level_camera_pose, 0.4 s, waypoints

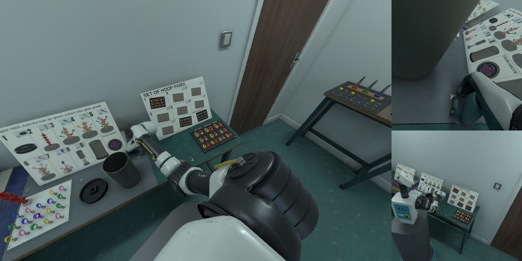R -336 668 412, 0 100 -1, -99 0 -15, 4, tips 17 33 106, 18 61 107, 6 43 74, -10 40 66, -21 39 59. Base. Head -48 47. Camera 664, 0 74 68, 100 -1 0
R416667353500600499401500485004t500500500i500500500m500500500r500500500l500500500 B500500500 E500500

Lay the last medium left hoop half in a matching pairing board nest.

R416667353500600500401500485000t500504500i501494500
